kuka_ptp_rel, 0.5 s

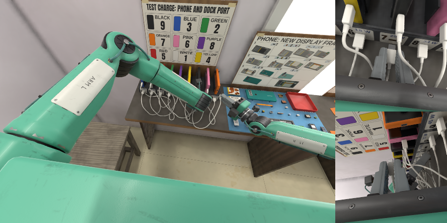R joints 61 60 -99 103 -102 -29 -101, 628 -208 115, 71 70 0, 1 -1 -100, 11. L joints 92 -4 -129 82 -135 59 -65, 674 -87 31, 70 -1 -71, -1 -100 0, 15. Torso joints 649. Base. Camera 128 7 630, 58 8 -81, 14 -99 0

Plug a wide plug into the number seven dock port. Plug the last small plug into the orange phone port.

R: GRIP(0.0)
L: PTP_REL {A1 -0.22, A2 0.03, A3 0.08, A4 -1.73, A5 0.45, A6 -1.25, A7 -1.20}
L: GRIP(0.0)
